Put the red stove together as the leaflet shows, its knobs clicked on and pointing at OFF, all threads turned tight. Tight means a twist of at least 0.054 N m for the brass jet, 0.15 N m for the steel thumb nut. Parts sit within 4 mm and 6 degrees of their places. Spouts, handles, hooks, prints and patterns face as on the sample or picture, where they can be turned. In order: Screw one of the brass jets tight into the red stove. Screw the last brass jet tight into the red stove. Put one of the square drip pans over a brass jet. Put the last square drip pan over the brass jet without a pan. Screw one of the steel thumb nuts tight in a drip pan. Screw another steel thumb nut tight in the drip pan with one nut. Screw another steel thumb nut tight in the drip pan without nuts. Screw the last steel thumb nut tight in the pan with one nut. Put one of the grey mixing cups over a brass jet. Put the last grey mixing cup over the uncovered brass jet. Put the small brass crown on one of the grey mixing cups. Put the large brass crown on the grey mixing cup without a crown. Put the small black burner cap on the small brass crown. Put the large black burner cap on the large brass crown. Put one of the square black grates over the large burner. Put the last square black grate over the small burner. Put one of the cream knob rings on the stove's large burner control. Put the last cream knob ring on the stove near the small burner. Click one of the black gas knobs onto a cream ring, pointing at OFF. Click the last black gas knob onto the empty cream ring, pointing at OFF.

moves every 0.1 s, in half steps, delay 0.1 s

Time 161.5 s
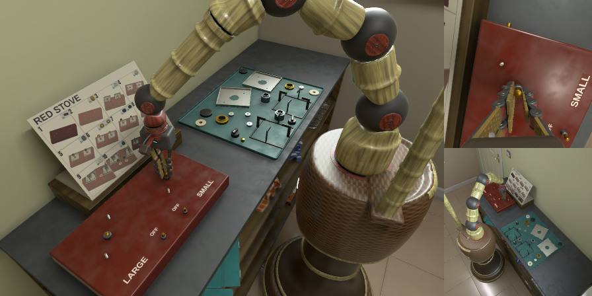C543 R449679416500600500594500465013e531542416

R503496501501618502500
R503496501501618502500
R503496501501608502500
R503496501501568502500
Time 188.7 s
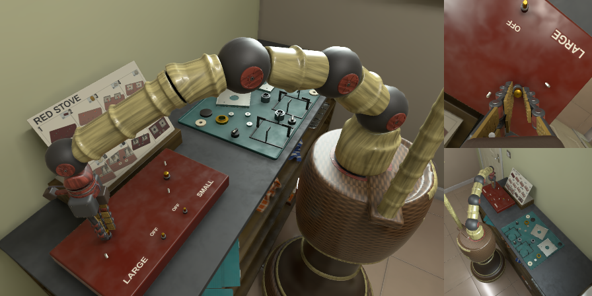C543 R415678360500600500511500401016e511571388

hold
hold
hold
hold
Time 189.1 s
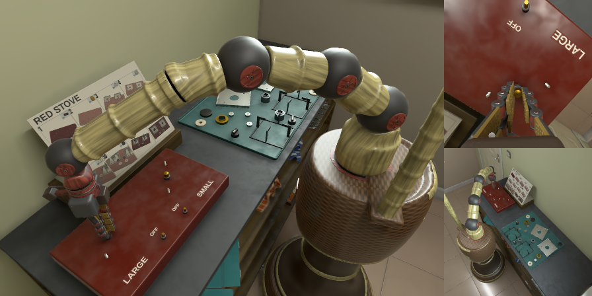C543 R415678360500600499511500401014e511570388

R504496502500508500500
R504496502500546500500
R504496502500590500500
R504496502500612500500
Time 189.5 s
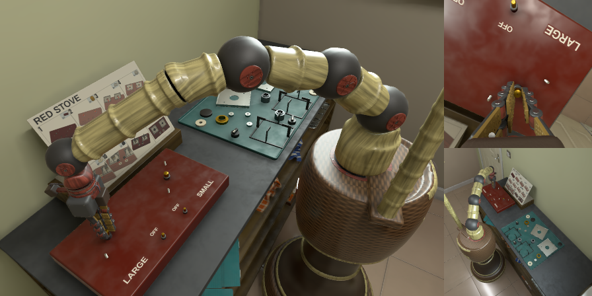C543 R415678360500600499489499401013e511570388

R504496502500616500500
R504496502500616500500
R504496502500616500500
R504496502500616500500
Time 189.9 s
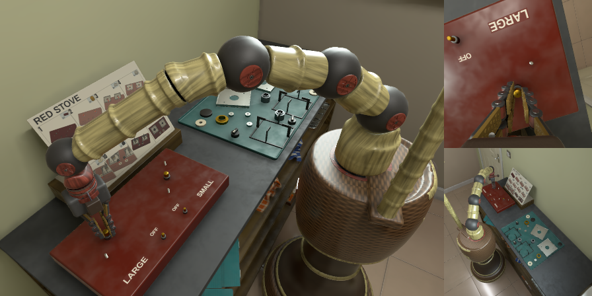C543 R415678360499600499418499442013e511570389

R504496502500616500500
R504496502500618500500
R505496501500618500500
R505496501500616500500
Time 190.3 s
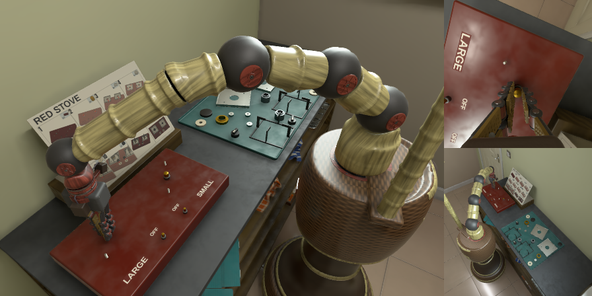C543 R415678361499600499403499524013e511570389

R505496501500616500500
R505496501500616500500
R505496501500616500500
R505496501500616500500
